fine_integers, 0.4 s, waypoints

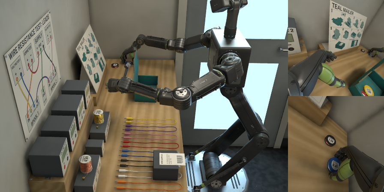R 623 -530 15, -3 -9 -100, 97 -24 0, 56, tips 15 11 124, 21 83 125, 4 82 126, -13 82 121, -28 76 109. L 628 85 167, -23 -75 -62, -96 29 1, 84, tips 15 3 125, 21 -96 126, 4 -96 126, -13 -97 122, -27 -97 106. Base. Camera 449 1630 1051, 2 -85 -53, -100 -2 0
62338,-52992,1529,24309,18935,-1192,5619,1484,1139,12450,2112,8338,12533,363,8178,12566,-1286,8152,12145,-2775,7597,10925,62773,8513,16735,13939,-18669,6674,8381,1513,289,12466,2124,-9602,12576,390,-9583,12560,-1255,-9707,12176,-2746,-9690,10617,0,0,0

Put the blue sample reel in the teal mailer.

62257,-52992,1419,24329,18955,-1241,3664,1544,1878,12377,2064,7713,12508,404,7609,12542,-1289,7386,12155,-2775,7528,10901,62769,8511,16738,13936,-18669,6675,8343,1523,242,12465,2158,-9613,12554,386,-9571,12546,-1251,-9653,12152,-2726,-9620,10656,-3,8,0
